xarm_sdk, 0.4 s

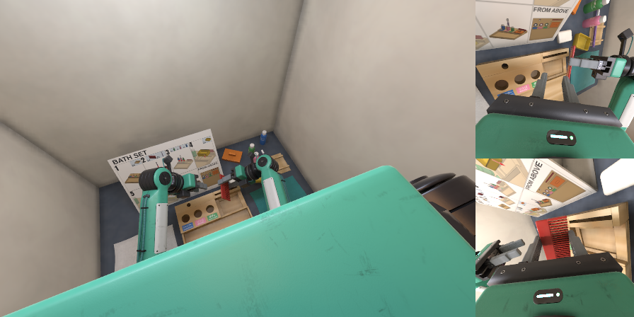R 469 -105 134, 19 80 -57, -13 -56 -82, 55. L 459 -1 199, 6 -53 -84, -26 -82 50, 32. Base. Head -21 57. Camera 117 -26 889, 51 -20 -84, -36 -93 0
right.set_servo_cartesian([469.4, -104.7, 134.4, -125.0, -0.3, -13.4])
right.set_gripper_position(424)
left.set_servo_cartesian([459.5, -0.6, 199.1, 149.3, -11.2, -11.2])
left.set_gripper_position(244)
base.move(0.0, 0.0, 0.0)
head.move(-21.2, 57.0)

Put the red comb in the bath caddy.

right.set_gripper_position(349)
left.set_servo_cartesian([451.9, -32.6, 214.1, 144.5, -6.8, -9.0])
